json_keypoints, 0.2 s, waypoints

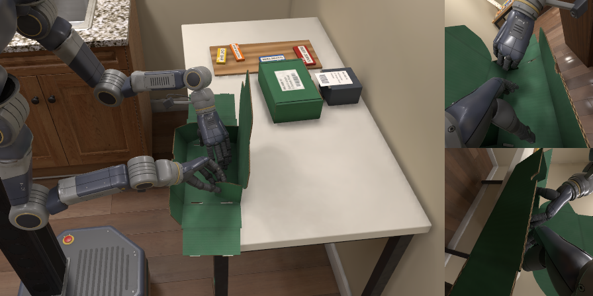R 535 -162 45, 72 -30 -63, 42 91 4, 0, tips 11 40 124, 23 51 125, 5 53 124, -12 54 122, -27 50 110. L 526 -21 28, 0 0 -100, -27 96 0, 96, tips 15 12 123, 21 -106 124, 4 -106 125, -13 -107 121, -28 -104 102. Base. Camera 456 -930 973, 9 70 -71, 99 -12 0
{"right": {"points": [449.2, -125.1, 120.3, 531.0, -170.6, 44.5, 539.4, -152.5, 45.3], "thumb": [10.5, 40.4, 123.8], "index": [22.9, 51.4, 125.5], "middle": [4.7, 52.9, 123.7], "ring": [-12.2, 53.9, 121.8], "little": [-27.2, 49.7, 109.7]}, "left": {"points": [526.5, -21.0, 148.2, 510.6, 34.9, 28.2, 542.4, -76.7, 28.1], "thumb": [15.2, 12.4, 122.9], "index": [21.4, -105.6, 124.3], "middle": [3.9, -105.8, 125.3], "ring": [-12.8, -107.0, 121.1], "little": [-28.1, -104.2, 102.3]}, "base": [0.0, 0.0, 0.000]}

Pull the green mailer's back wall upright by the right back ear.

{"right": {"points": [446.9, -127.5, 114.8, 526.8, -172.1, 36.6, 535.1, -154.0, 37.3], "thumb": [19.9, 74.5, 106.4], "index": [18.9, 33.3, 116.5], "middle": [4.1, 46.6, 120.4], "ring": [-11.6, 49.1, 120.0]}, "left": {"points": [527.3, -21.6, 146.9, 511.3, 34.4, 27.0, 543.2, -77.1, 26.8], "thumb": [15.2, 12.4, 123.0], "index": [21.3, -105.2, 125.0], "middle": [3.4, -105.7, 126.0], "ring": [-12.7, -107.0, 121.1], "little": [-27.4, -103.9, 102.6]}}
